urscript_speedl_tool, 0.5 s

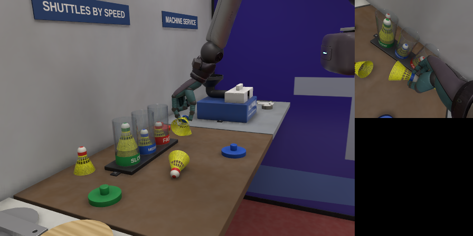R 17 250 966, 7 98 -18, -93 13 33, 11, tips 15 29 125, 15 67 125, 7 43 69, -9 40 61, -21 40 55. Base. Camera 1172, -1 25 97, 100 4 0

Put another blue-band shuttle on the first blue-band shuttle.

speedl(in_tool([0.040, 0.033, -0.121, 0.06, -0.62, 0.35]), a=5)
rq_move(255)
set_thumb([0.000, 0.000, 0.000])
set_index([0.000, 0.000, 0.000])
set_middle([0.000, 0.000, 0.000])
set_ring([0.000, 0.000, 0.000])
set_little([0.000, 0.000, 0.000])
set_base([0.000, 0.000, 0.000])
